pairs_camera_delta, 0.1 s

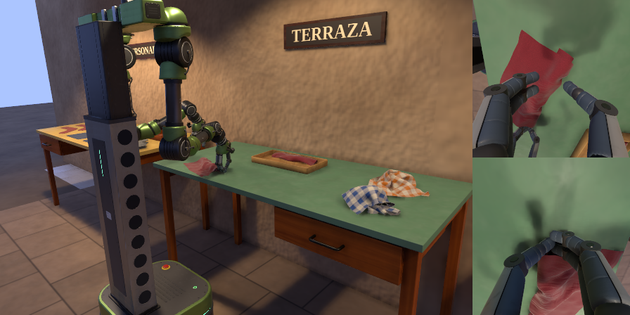R -62 62 1833, 4 96 26, -70 22 -68, 0, tips 0 -3 145, 12 6 146, -12 6 146. L -208 -68 2006, 4 96 27, 64 -23 74, 37, tips 0 28 146, 12 -27 147, -12 -26 146. Base. Camera 1355, -4 -96 -26

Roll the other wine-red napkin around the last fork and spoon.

R: position x=-4 y=-2 z=+7 thumb thumb_x=+0 thumb_y=+3 thumb_z=-1 index index_x=+0 index_y=-2 index_z=+0 middle middle_x=+0 middle_y=-1 middle_z=+0 | L: position x=+0 y=+0 z=+0 grip=+1 thumb thumb_x=+0 thumb_y=+1 thumb_z=+0 index index_x=+0 index_y=+0 index_z=+0 middle middle_x=+0 middle_y=+0 middle_z=+0 | base forward=+0 left=+0 turn_left=+0.0
